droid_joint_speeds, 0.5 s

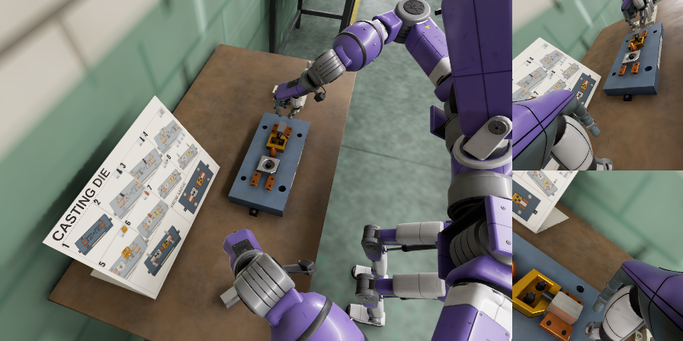R joints 141 57 -110 117 63 -65 67, 548 -204 88, 0 -1 -100, 100 0 0, 7, tips 15 31 124, 16 63 125, 6 43 74, -10 40 66. L joints 123 77 -80 104 106 -66 -21, 501 300 136, 0 0 -100, -69 73 0, 21, tips 15 -22 124, 15 -72 125, 6 -44 74, -10 -40 66. Torso joints 353. Base. Camera 409 494 792, 19 -54 -82, -95 -31 -2

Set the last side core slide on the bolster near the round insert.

[0.19, 0.38, -0.02, -0.05, 0.09, -0.19, -0.10, 0.82, 0.000, -0.005, 0.000, 0.000, 0.005, 0.000, 0.000, 0.000, 0.000, 0.000, 0.000, 0.000, -0.24, 0.03, -0.10, -0.27, -0.09, 0.31, -0.09, 0.78, 0.000, 0.000, 0.000, 0.000, 0.000, 0.000, 0.000, 0.000, 0.000, 0.000, 0.000, 0.000, -0.002, 0.000, 0.000, 0.000]
